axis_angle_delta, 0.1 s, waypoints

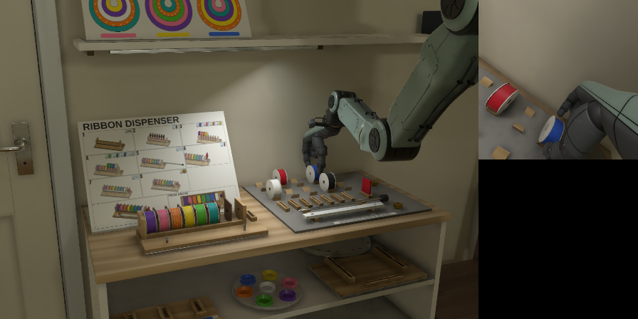R 732 -333 63, 0 0 -100, 95 -33 0, 37, tips 20 17 149, 20 95 150, 8 52 89, -13 48 79. Base. Camera -320 851 542, 74 -61 -28, -64 -77 0

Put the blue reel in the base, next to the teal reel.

position: 0.0 0.0 -1.9; rotation: 0.17 -0.40 0.90 0.3; gripper: 3.1; thumb: 0.0 0.3 0.0; index: 0.0 -0.5 0.0; middle: 0.0 0.0 0.1; ring: 0.0 0.0 0.1
base: 0.0 0.0 -0.1
